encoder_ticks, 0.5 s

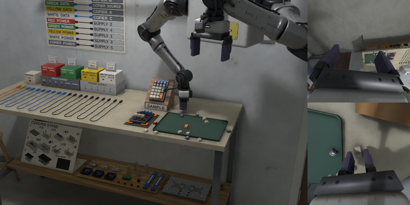R joints -43 55 -64 110 -27 -50 144, -137 -296 38, 0 0 -100, -78 -63 0, 27. L joints 77 41 -58 102 85 -115 57, 523 225 537, 0 0 -100, 0 -100 0, 94. Torso joints 587. Base. Camera 1516 783 800, -74 -58 -35, -62 79 1
1557,2676,1323,3300,1738,1482,3687,27,2927,2510,1390,3207,3013,738,2701,94,587,0,0,2048

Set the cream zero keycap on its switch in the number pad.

1572,2650,1330,3252,1748,1510,3688,27,2927,2510,1390,3207,3013,738,2701,94,587,0,0,2048
